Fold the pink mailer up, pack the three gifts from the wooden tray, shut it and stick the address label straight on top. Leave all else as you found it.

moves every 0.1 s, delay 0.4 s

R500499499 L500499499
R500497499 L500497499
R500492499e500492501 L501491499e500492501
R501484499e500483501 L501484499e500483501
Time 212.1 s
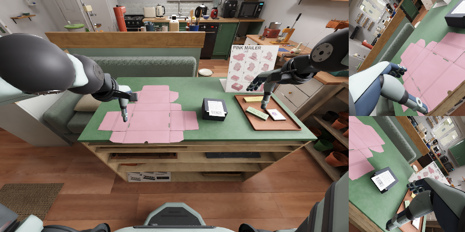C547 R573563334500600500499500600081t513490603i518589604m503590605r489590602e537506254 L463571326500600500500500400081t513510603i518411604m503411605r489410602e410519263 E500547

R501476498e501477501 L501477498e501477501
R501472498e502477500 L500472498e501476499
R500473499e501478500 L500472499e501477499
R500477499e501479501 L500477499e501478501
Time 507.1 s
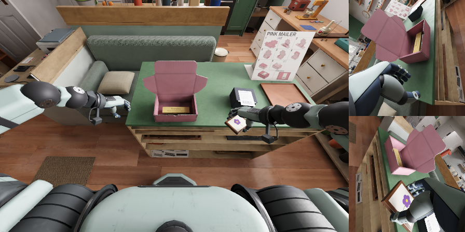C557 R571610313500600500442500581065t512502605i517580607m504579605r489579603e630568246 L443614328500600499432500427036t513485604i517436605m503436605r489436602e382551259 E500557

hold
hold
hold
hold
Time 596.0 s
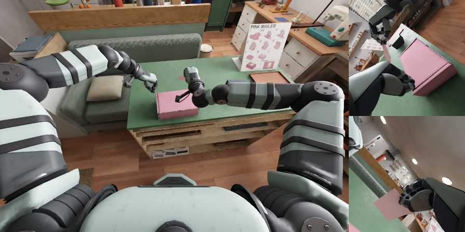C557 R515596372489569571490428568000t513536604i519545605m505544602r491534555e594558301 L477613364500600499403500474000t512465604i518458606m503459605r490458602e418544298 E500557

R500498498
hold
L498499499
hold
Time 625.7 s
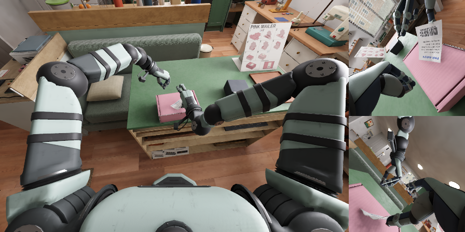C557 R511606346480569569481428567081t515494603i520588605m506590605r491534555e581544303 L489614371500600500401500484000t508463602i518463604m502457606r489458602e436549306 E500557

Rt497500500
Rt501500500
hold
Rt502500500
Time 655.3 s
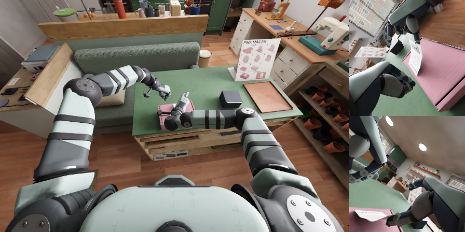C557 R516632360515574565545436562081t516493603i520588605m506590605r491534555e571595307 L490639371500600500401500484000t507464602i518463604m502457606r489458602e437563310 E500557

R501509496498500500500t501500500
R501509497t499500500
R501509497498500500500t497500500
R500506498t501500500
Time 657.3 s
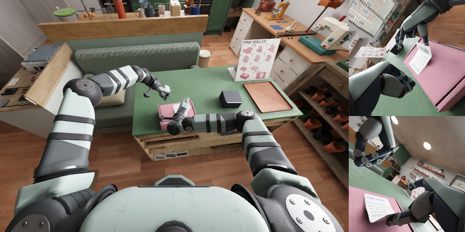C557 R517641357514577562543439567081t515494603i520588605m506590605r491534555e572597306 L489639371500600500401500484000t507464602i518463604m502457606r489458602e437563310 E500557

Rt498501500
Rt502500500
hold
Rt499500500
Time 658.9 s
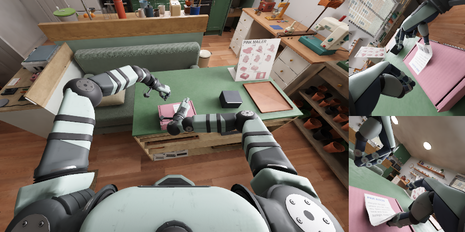C557 R517641357514577562543439567081t515494603i520588605m506590605r491534555e572597306 L489639371500600500401500484000t507464602i518463604m502457606r489458602e437563310 E500557

Rt501499500
hold
Rt501500500 L502501498501500497500
R500501499t501500500 L509505496502502486500
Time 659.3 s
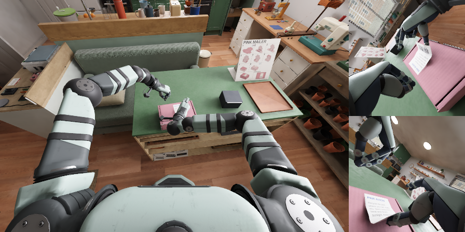C557 R517641357514577562543439567081t516494603i520588605m506590605r491534555e572597306 L489639371500600500401500484000t507464602i518463604m502457606r489458602e437563310 E500557

R500502499 L516509493503504476500
R499503499t499500500 L519511493503505471500
R500502499t499500500 L520512493503506471500
R500501499 L522513494503505475500
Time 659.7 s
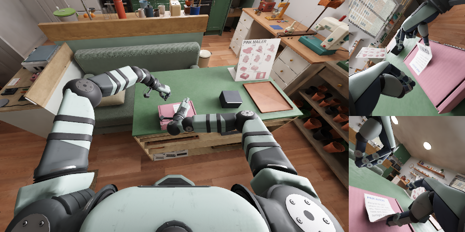C557 R517641357514577562543439567081t516493603i520588605m506590605r491534555e572597306 L490639371503600501401504485000t507464602i518463604m502457606r489458602e436564310 E500557

R501500499t502499500 L523514494503503482500
L523514495501501491500
Rt501500500 L520514496
Rt498500499 L513513497500500499500
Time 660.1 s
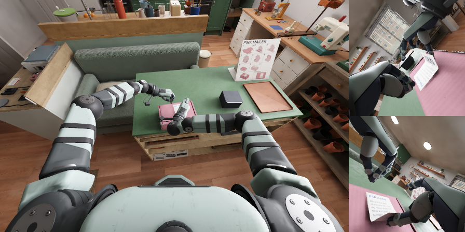C557 R517642357514577562543439567081t515494603i520588605m506590605r491534555e572597306 L500644369542591502410542493000t507464602i518463604m502457606r489458602e430579308 E500557

Rt501500500 L504512497
L499507498
Lt501495498i500502499m501505497
Rt500501500 Lt501498500m501506498r500504500
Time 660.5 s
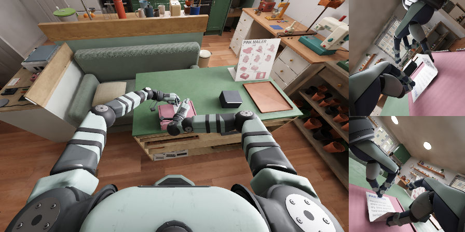C557 R517642357514577562543439567081t516493603i520588605m506590605r491534555e572597306 L509650368553585503415553495000t507464602i518463604m502457606r489458602e436591307 E500557

Rt499500499 Lt502498500m502506498
Rt497500499 Lt503498500
Rt501499500 L500503498
Rt501500501 Lt503497500
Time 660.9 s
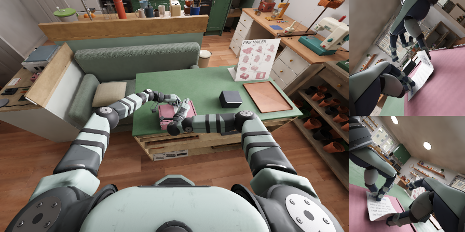C557 R517642358514577562543439566081t516494603i520588605m506590605r491534555e572597307 L509652368554584503416554496000t507462601i518464603m501456606r489458602e438594307 E500557

Rt501501501 Lt503497500
hold
Rt500500499 Lt504497500
Rt499500499
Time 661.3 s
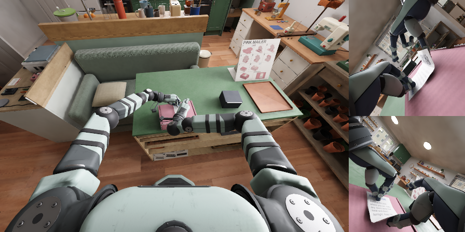C557 R517642358514577562543439567081t515493602i520588605m506590605r491534555e572597306 L509651368554584504416554496000t508462602i518465603m502457607r489462602e438594307 E500557

Rt497500499
Rt501499500 Li499500500
Rt501501501
Rt502500500
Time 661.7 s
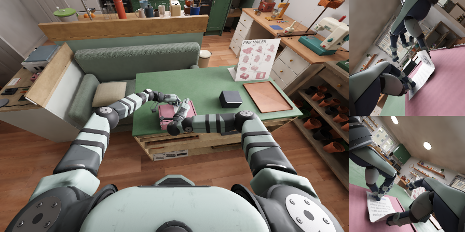C557 R517642358514577562543439567081t516494603i520588605m506590605r491534555e572597307 L509651368554584504416554495000t509461602i518465603m503456607r489462602e438594307 E500557

Rt501500500
L502500497
R501501499t499500500 L505494498
R501502499t497500500 L509492500t504500501i500498501m501503498r500498500
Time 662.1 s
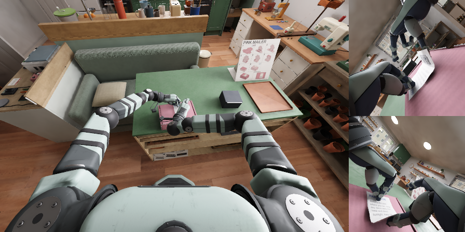C557 R517642358514577562543439566081t515494603i520588605m506590605r491534555e572597307 L509651368554584504416554495000t509461603i517463604m503456607r489462602e438594307 E500557

L514494502m501503497r500496500
R500501499t501500500 L514500502t504499500
L509506500t504498499
Rt501499500 L503508498t504497499i500501500m501505498
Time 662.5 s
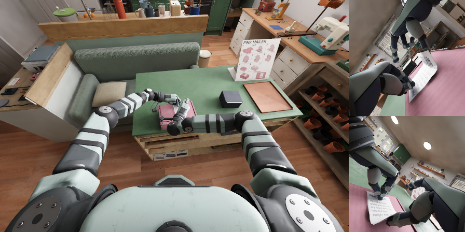C557 R517643357514577562543439567081t516494603i520588605m506590605r491534555e572597306 L510650368553585503416553495000t509461603i517463604m503457607r489462602e438593307 E500557

R500499498 Lt505493498i500503499m501506497
Rt497500500 L497500497t505493497i500504498m501507496
Rt500498500 L492494496t504499500i500503499m500508497r500504500
Rt497497500 L484490494
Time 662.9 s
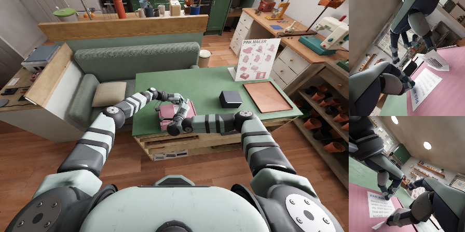C557 R517643357514577562543439566081t515494603i520588605m506590605r491534555e571598306 L515651369553585503415553495000t509460603i517462604m503455607r489458602e444594308 E500557

Rt500496500 L475491492t504498500i499500500m500506498r500499500
Rt499497500 L475498492t503500501i500498501m500504498
L483507494r500497500
Rt502499500 L494510496t504499500
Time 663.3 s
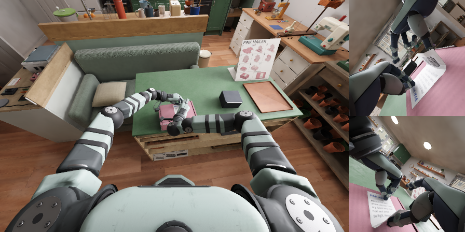C557 R517643357514577562543439567081t514493603i520588605m506590605r491534555e571598306 L513650369553585503415553495000t510460603i518463604m503456607r489460602e442594308 E500557

L500507498t504501501i500498501m501503498
Rt501500500 L502500497500501500500
Rt499500500 L502494494500502499500t504496499i499506498m501508497r500504500
Rt498500500 L502492489500505498500t503502501i500499500m500504498r500499500
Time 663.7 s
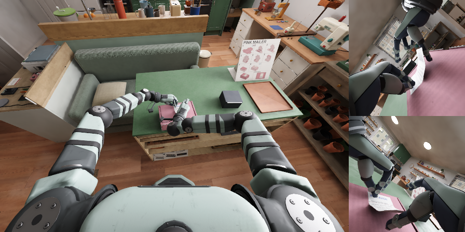C557 R517643357514577562543439566081t513490603i520588605m506590605r491534555e572598306 L505651367553585503416553495000t509461603i518461604m503456607r489458602e433592307 E500557

L502495483500509497500t503503501r500499500
L502501482500510496500t503501501m501503498
L502508488t504497499i500501500m501504497
L501509495t504495498m501505497
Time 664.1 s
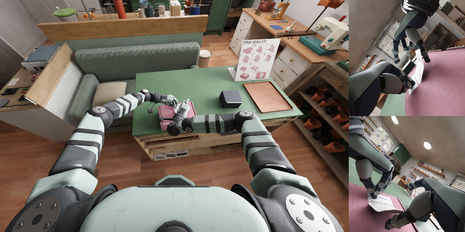C557 R517643357514577562543439567081t514489603i520588605m506590605r491534555e571598306 L505650366554584502416554497000t509460603i517462604m503456607r489460602e433592306 E500557

Lt504496498
L502500498t504493496i499509496m501510496r500504500
L504494499t503498500i499505498m501508498
L508491501m501508497
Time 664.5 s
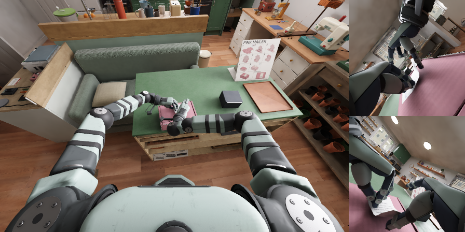C557 R517643357514577562543439567081t513489603i520588605m506590605r491534555e572598306 L505651360558582497418558505000t510460603i518461605m503455607r489458602e433594306 E500557

L513494504t502501501i498496501m500503498r500498500
L514500504t503503501i499496501m500501498
L508506501t503503501i500496501
L502508499t504495498i500501499m500505497
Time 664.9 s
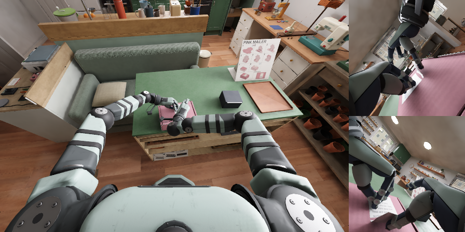C557 R517643357514577562543439567081t513489603i520588605m506590605r491534555e572598306 L506651361557582496418558505000t510461603i519463604m503457607r489461602e434594306 E500557

Lt504491497i500504499m500506497
Li499507497m501509496r500501500
Lt504498500i499506498m501509497r500504500
hold
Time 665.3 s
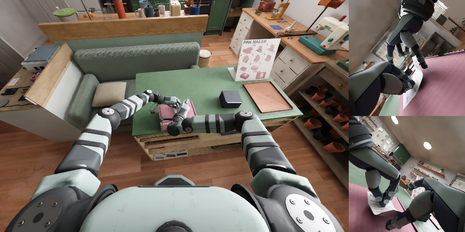C557 R517643357514577562543439567081t513489603i520588605m506590605r491534555e571598306 L510651362557582496418558505000t510460603i517460604m503455607r489458602e439595307 E500557

hold
hold
hold
hold
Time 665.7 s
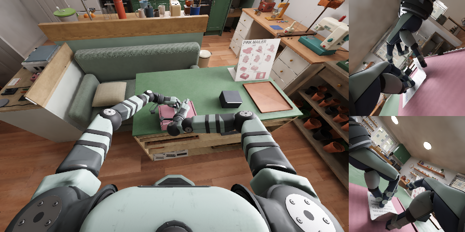C557 R517643357514577562543439566081t513489603i520588605m506590605r491534555e571598307 L510652363558582497419558506000t510459603i517462604m503456607r489460603e440596307 E500557

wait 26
R501498494
R503497488
R504495484500499500500
R505493485499498500500
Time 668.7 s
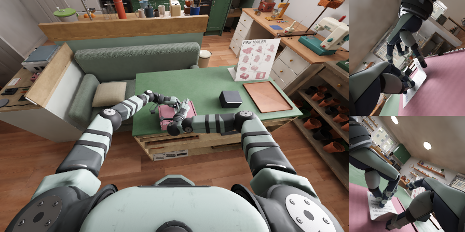C557 R517643358514577562543439566081t513489603i520588605m506590605r491534555e571598307 L510652363558582497419558506000t509460603i517462604m502456607r489462602e440596307 E500557

R509488490496495500500
R512484495493492499500
R509488498495493499500
R503495499
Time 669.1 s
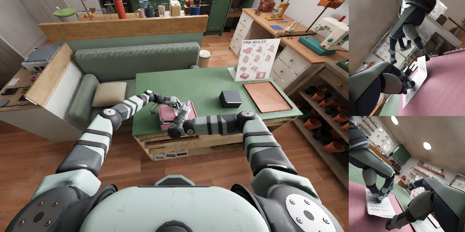C557 R518642353513577562542439567081t513489603i520588605m506590605r491534555e573597306 L510652363558581497419558506000t509460603i517462604m502456607r489462602e440596307 E500557

hold
Lt504497499
hold
hold
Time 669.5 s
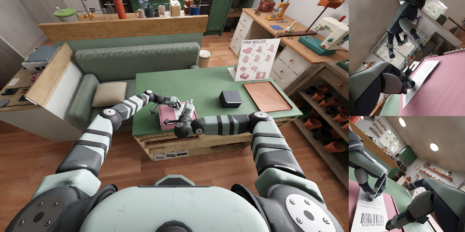C557 R521637351509581558536444574081t513489603i520588605m506590605r491534555e582596304 L510652363558582497419558506000t509460603i517462604m502457607r489462602e440596307 E500557

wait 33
R513488502 L502497497499498502500
R526477504 L506491496499496503500
R534471506500498501500 L512490492500492505500t503504501i500496501m501501498r500496500
R536473506500495501500 L517494489500488507500t503503501m501501498e480485499
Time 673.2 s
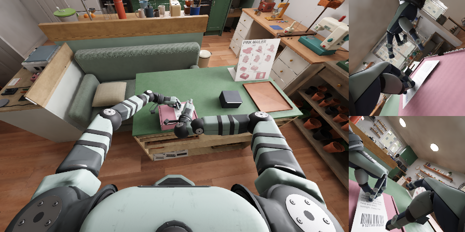C557 R521637351509581558536443574081t513489603i520588605m506590605r491534555e582596304 L510652363558582497419558506000t509460603i517462604m502457607r489462602e440596307 E500557

R540477508500489500500 L518498487500486507500t503502501
R540481510501484499500 L515501489500488507500t504495499i500501500m501504498
R536487509500484500500 L509504494500493504500t504493498m500505497
R530490508499487500500e524446477 L503506498t504494498
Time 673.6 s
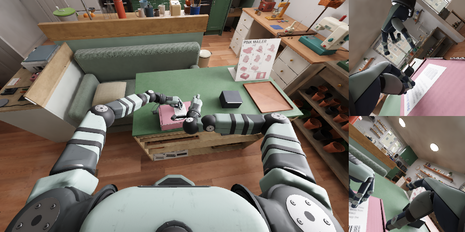C557 R531628353507582557535444575081t513489603i520588605m506590605r491534555e592593300 L513649361553585501416553498000t509462603i517462604m503457607r489461602e435591307 E500557

R527491508499488500500e522467474 L499508499t504498500i500499500m500504498
R530489509500486500500e526485465 L498506499t503502501i500498501m501503499
R538487511500482500500 Lt503498499i500501499m501504498
R534489509500484500500 L500500495t504491497i499506498m501507497
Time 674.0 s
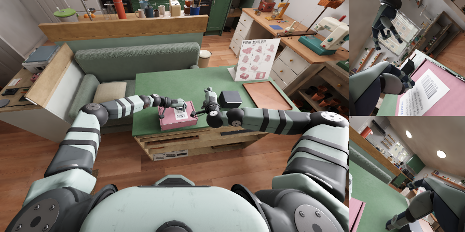C557 R546621358495581558518444580081t513489603i520588605m506590605r491534555e609575290 L518651358546588507413547486000t510460603i517461604m503456606r489458602e430588307 E500557

R518494504500491500500 L501494490t504489495i499507497
R503498500 L502492484500500500500t505486493i499508496m501508495
L502494476t504493497i499504498m501506497
L502502476t504489495i499506497m501508496
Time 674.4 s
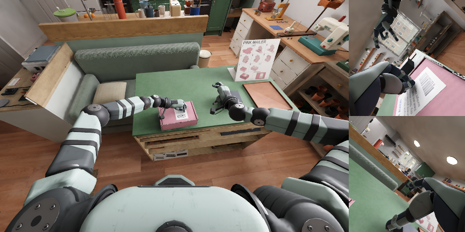C557 R560617362484581556501444583081t513489603i520588605m506590605r491534555e621566276 L518652359547588508413548486000t510460603i518461604m503455607r489458602e431590307 E500557

L502509485t505483491i498508496m501509495
R500499499 L501511495t505482491i499510496m501510495
hold
L497501499t503496499i499501500m501505498
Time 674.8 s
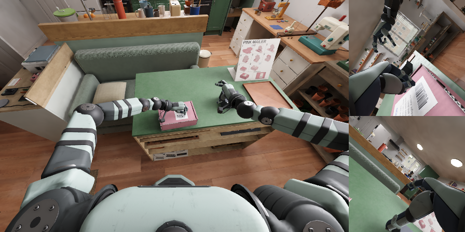C557 R562616362481582555496444583081t513489603i520588605m506590605r491534555e623566270 L520650351546588508413547486000t510459602i518462604m503456606r489458602e426588306 E500557

L494494498t503497499i501501500
L489492497t503503501i502497501m501503499
L483494496t502504501i502497501m500502499
L483502495t501504501i501497501
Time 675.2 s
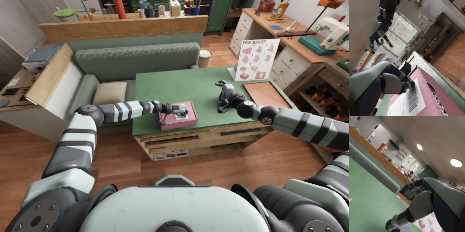C557 R562616363481581555497444583081t513489603i520588605m506590605r491534555e623566271 L520652349547588508413548486000t509458602i517463604m502456606r489458602e426589306 E500557

L490508497t501501500i501498501m500503499
L497509498
hold
L498501499t500502500m500502499
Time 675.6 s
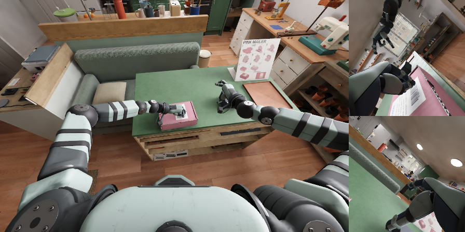C557 R562616363481582555497444583081t513489603i520588605m506590605r491534555e623566270 L515651348546588508413547486000t510460603i519461604m503456607r489458602e422587304 E500557

L495495499
L490492498
L484494496t501501500
L484501495
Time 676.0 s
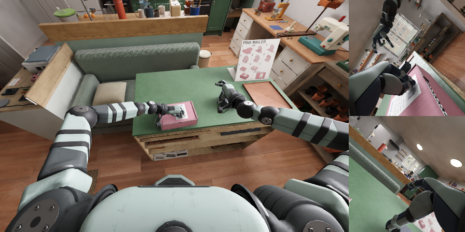C557 R562616363481581555497444583081t513489603i520588605m506590605r491534555e623566271 L514652348547588508413548486000t510460602i519461605m503456606r489458602e421588304 E500557

L490508497
L497509498t500501500
L500505499
L499500502e502505500
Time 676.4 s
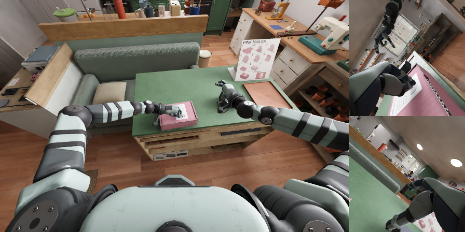C557 R562616363481582555497444583081t513489603i520588605m506590605r491534555e623566270 L509651347546588508413547486000t510460602i519461604m502456606r489458602e417586303 E500557

L498494507i501498501
L496490515
L495491523
L495499521
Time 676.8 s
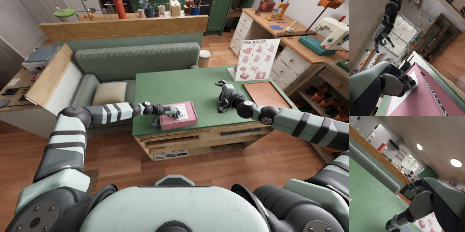C557 R562616363481581555497444583081t513489603i520588605m506590605r491534555e623566271 L508652347547588508413548486000t510461601i519461604m502457606r489458602e417587303 E500557

L497507511
L499510502
L499506499
L500500499
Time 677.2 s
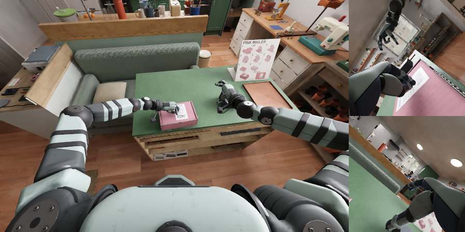C557 R562616363481582555497444583081t513489603i520588605m506590605r491534555e623566270 L507650354547588508413547486000t510461601i519461604m502456606r489458602e418586303 E500557

L503493500
L510491500
L516494501
L515502499
